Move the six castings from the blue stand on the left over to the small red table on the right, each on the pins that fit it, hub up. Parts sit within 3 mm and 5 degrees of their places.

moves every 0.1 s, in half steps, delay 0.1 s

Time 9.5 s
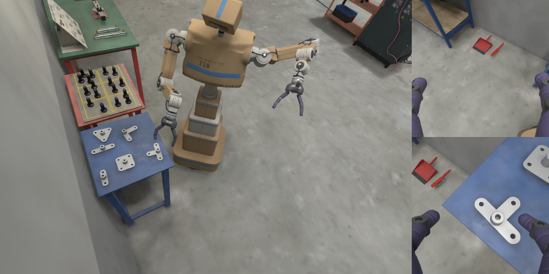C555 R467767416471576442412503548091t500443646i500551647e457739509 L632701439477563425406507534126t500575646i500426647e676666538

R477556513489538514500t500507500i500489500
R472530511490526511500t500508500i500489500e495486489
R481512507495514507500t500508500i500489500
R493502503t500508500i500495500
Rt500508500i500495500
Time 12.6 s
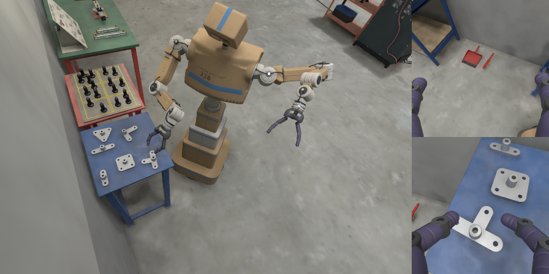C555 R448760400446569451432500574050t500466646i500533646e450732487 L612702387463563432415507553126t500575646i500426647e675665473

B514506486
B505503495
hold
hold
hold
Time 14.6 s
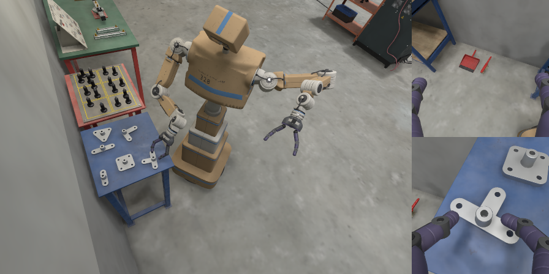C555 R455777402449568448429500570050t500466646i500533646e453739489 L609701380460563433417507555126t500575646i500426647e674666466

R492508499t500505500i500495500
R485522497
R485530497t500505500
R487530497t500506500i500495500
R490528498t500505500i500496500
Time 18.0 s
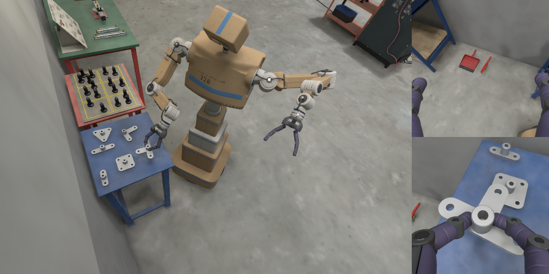C555 R441756404450568446428501569017t500485645i500519646e443734492 L609701380460562433417507556126t500575646i500426647e674666466

R388474553498498501500
R386490557500498503500
R389496560500498503500
R390496564498498504500
R391496569498498504500
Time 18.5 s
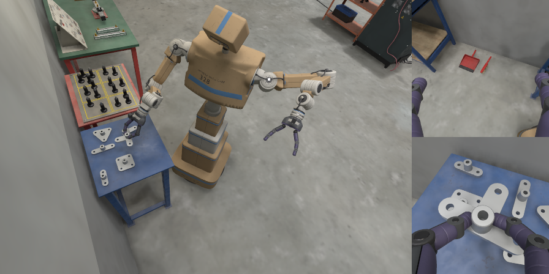C555 R410753419451567444425501566017t500485645i500519646e443746508 L608701380460563433417507556126t500575646i500426647e674666466

R392498573
R397498579500500503500
R401498584498500504500
R403498590498498504500
R411498591
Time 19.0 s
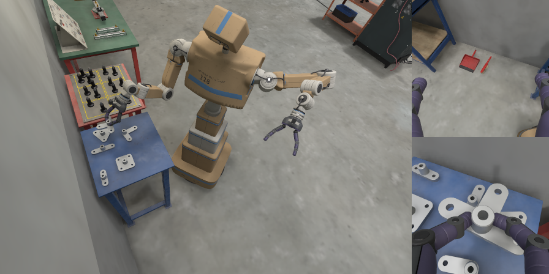C555 R382753440451566442424500565017t500485645i500519646e460750502 L608701380460563433417507555126t500575646i500426647e674666466

R415498595
R416496600498500501500
R423496602498498501500
R428496605t500526487i500460476
R432494610500498500500
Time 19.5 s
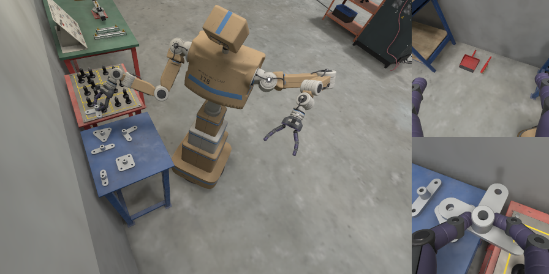C555 R359753467452565441423500563017t500485645i500519646e450739491 L608701380460562433417507556126t500575646i500426647e674666466

R436494612500498500500
R443496614501498502500
R450496616501498502500
R454496620498498501500
R456496624498498501500
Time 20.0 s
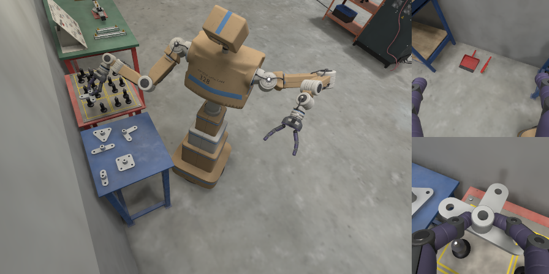C555 R343753498453564439421500561017t500485645i500519646e428729501 L608701380460562433417507556126t500575646i500426647e674666466

R459496624
R465498622501498502500
R472506605
R479516587500498500500
R489526553
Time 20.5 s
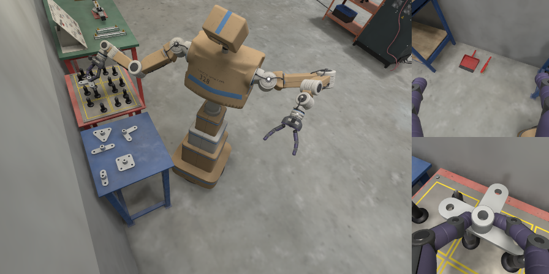C555 R333756528454563437419500559017t500485645i500519646e415723525 L608701380460562433417507556126t500575646i500426647e674666466

R496530524501500502500
R501518507
hold
hold
R504496502
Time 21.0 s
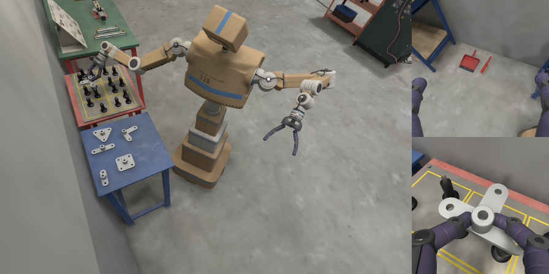C555 R332761531454563437419500559017t500485645i500519646e415724529 L608701380461563433417507555126t500575646i500426647e674666466

hold
R501500502
R500504503502502499500
R501506504
R501508502502500499500
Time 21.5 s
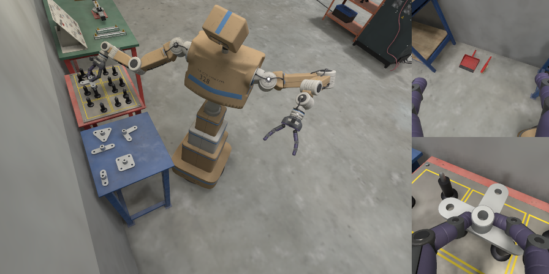C555 R332762531454564438419500559017t500485645i500519646e415724529 L608701380461563433417507555126t500575646i500426647e674666466

R501506502
R501504502
R503506500i500459475
R504506502
R504506502
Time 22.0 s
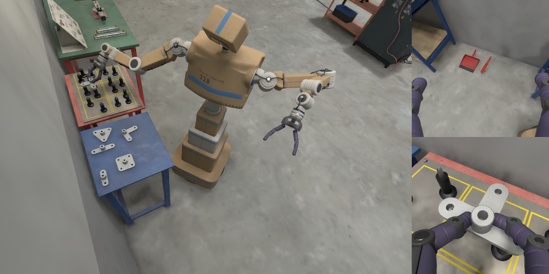C555 R332765531454564438419500559017t500485645i500519646e415725530 L608701380461563433417507555126t500575646i500426647e674666466

R501506502
R501506502
R501506502
R503506500
R503506503
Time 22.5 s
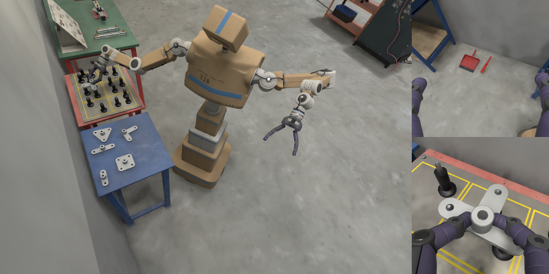C555 R332768531455564438419500559017t500485645i500519646e416725531 L608701380461563433417507555126t500575646i500426647e674666466

R501506502
R501506502
hold
R501496502
hold
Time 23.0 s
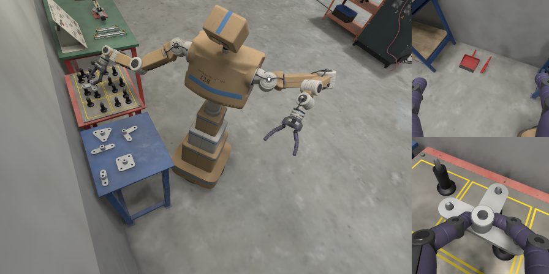C555 R332769531454564438419499559017t500485645i500519646e416726531 L608701380460563433417507555126t500575646i500426647e674666466

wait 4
R501496502t500521490i500466481
Rt500508497i500486495
R501494502t500499500i500501500
R503490500t500497500i500503500
R504470499t500496500i500505500
R506452492t500483500i500515500
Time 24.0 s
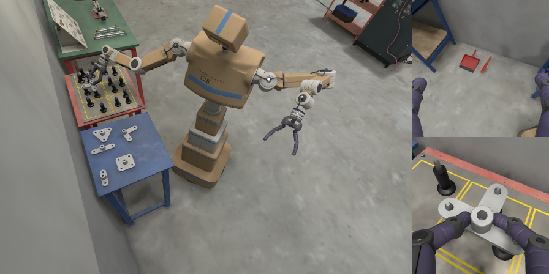C555 R332768531454564438419500559023t500482646i500522646e415725530 L608701380461563433417507555126t500575646i500426647e674666466

R514450463500494500500t500484500i500514500
R524458431500490500500t500489500i500508500
R534474405498488501500
R538490389498484501500
R541498386497484500500
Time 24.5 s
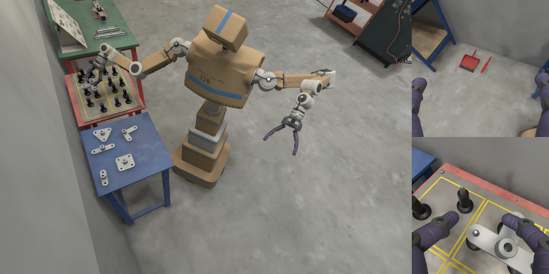C555 R338758514459564436415499553051t500466646i500534646e420726514 L608701380461563433417507555126t500575646i500426647e674666465

R544498384497484500500
R545496388498486501500
R546498389498486501500
R551498389497484500500
R552498390497484500500
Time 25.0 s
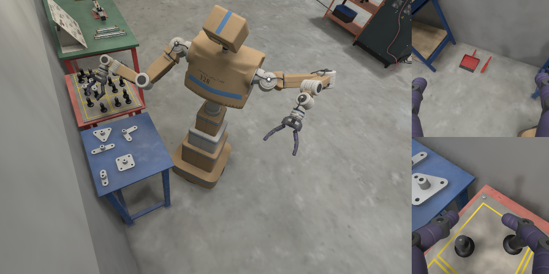C555 R351758482468564430409499541051t500466646i500534646e433729495 L608701380461563433417507555126t500575646i500426647e674666466

R553498392497486500500
R557498393499486498500
R562498395500486500500
R564498396498486501500
R565498400497486500500
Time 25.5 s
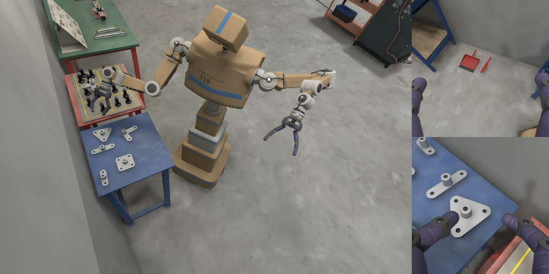C555 R368758452477564426404499529051t500466646i500534646e448731485 L608701380461563433417507555126t500575646i500426647e674666466

R570500399497486500500
R571502400497486500500
R574504404497486500500
R575508408497486500500
R574512411498486501500
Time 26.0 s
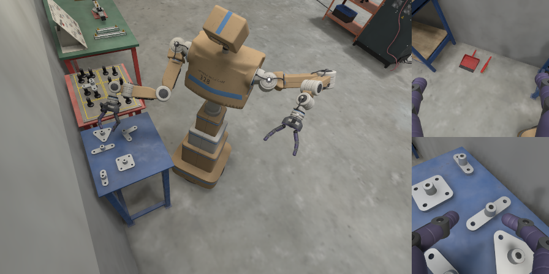C555 R388759425488563423401500516051t500466646i500534646e463732479 L608701380461563433417507555126t500575646i500426647e674666466

R576520409498484501500
R572526415497486500500
R566538426499488498500e517506502
R551546443499490498500e504512507
R529546469497494500500e496510508
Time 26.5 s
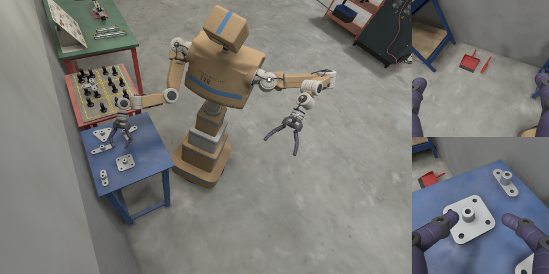C555 R408768401498563422400500503051t500466646i500534646e469734479 L609701380460563433417507555126t500575646i500426647e674666466

R513540487498496501500
R503524497
hold
hold
hold
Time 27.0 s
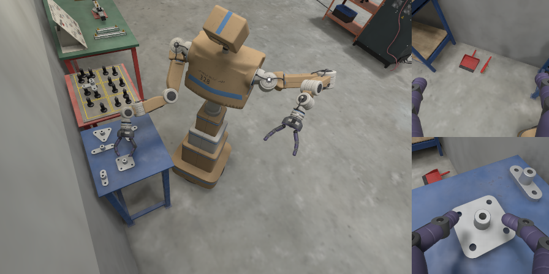C555 R411775398500562422400500500051t500466646i500534646e468735480 L608701380460563433417507555126t500575646i500426647e674666466

hold
hold
R498498504
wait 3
R497512497t500505500i500495500
R497528490
R497538487t500505500i500495500
R497538487t500505500i500495500
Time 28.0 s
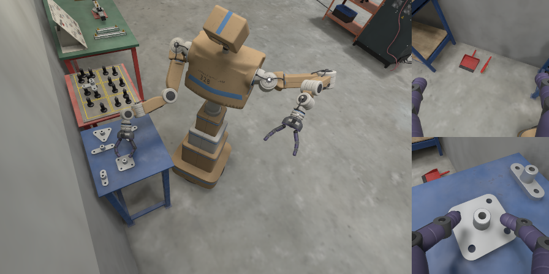C555 R411779396500562422400500500043t500470646i500530647e465735481 L608701380460562433417507555126t500575646i500426647e674666466

R497532490t500505500i500495500
R499522493t500505500i500495500
R499510498t500505500i500495500
Rt500505500i500495500
R500498503t500505500i500495500
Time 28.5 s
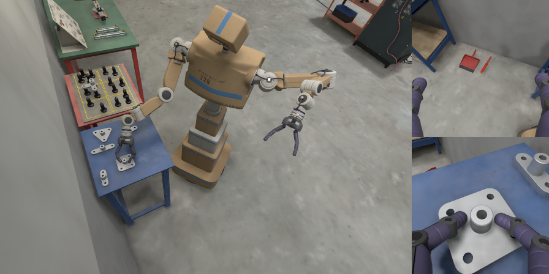C555 R411787393500562422400500500029t500478646i500523647e461734482 L608701380460563433417507556126t500575646i500426647e674666466

Rt500505500i500495500
Rt500505500i500495500
Rt500501500i500498500
Rt500510496i500484494
Rt500520490i500470485
Rt500527485i500461477
Rt500526486i500462478
Rt500526487
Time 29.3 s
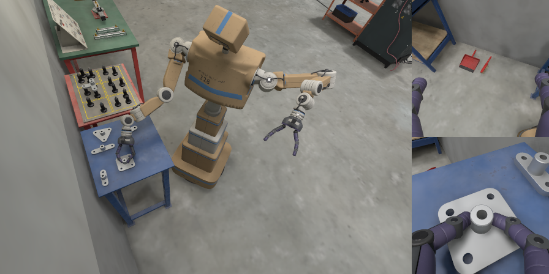C555 R411787393499562422400500500017t500484645i500518646e461734482 L608701380460563433417507555126t500575646i500426647e674666466

Ri500462478
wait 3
R500494503
hold
hold
R500474503
R501450504
R499424506499502498500
R495406512499504498500
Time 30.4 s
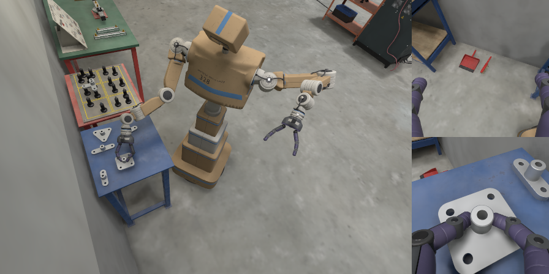C555 R411780393499562422400500501017t500484645i500518646e465733480 L608701380460563433417507555126t500575646i500426647e674666466

R486392527500508500500
R476392546500514500500
R459412573500524500500
R447446593500530500500
R440472603500534500500
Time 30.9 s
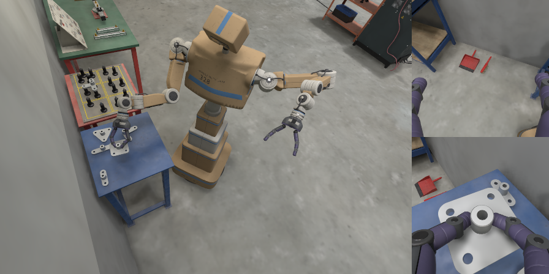C555 R403755406487562422401500516017t500484645i500518646e470735480 L609701380460563433417507555126t500575646i500426647e674665466

R438488608500536500500
R438496610500536500500
R436500612500536500500
R435500613500538500500
R435498613500538500500
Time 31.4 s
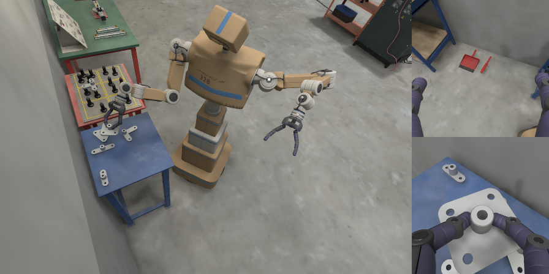C555 R386753434463562431412500547017t500484645i500518646e469742488 L608701380460563433417507555126t500575646i500426647e674666466

R435498613501538502500
R435498613501538502500
R438498610500536500500
R439498609500536500500
R435498610500538500500e457524561
